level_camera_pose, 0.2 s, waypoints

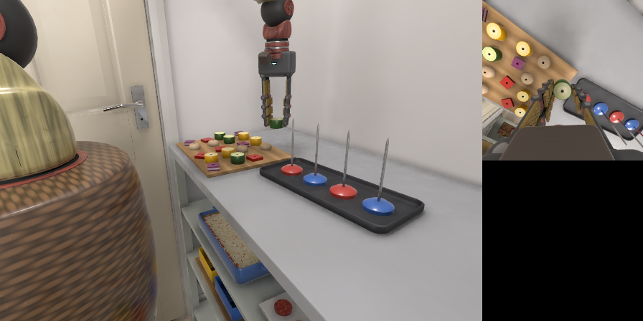R 98 153 784, 1 100 1, 90 0 -44, 37. Camera 279, -1 33 94, 100 3 0
R524538446501600501590500456037

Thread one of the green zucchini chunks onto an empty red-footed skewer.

R526527441501600500581500441034
